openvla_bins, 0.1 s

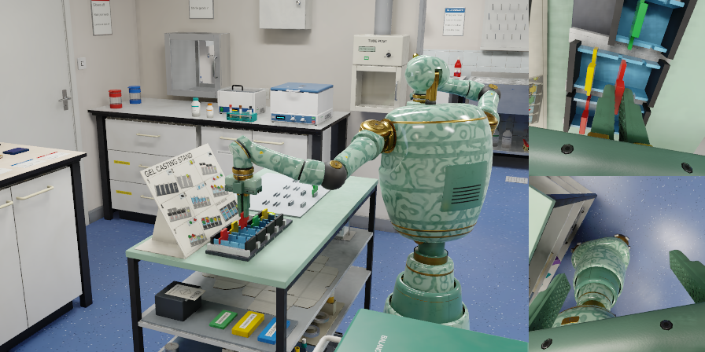R 672 -205 2535, 0 96 28, 92 -11 37, 110. L -66 119 1871, 1 96 28, 91 11 -40, 7. Base. Camera 741, 0 -96 -28

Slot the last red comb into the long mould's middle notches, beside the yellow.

128 128 128 128 128 128 255 128 128 128 128 128 128 0 128 128 128
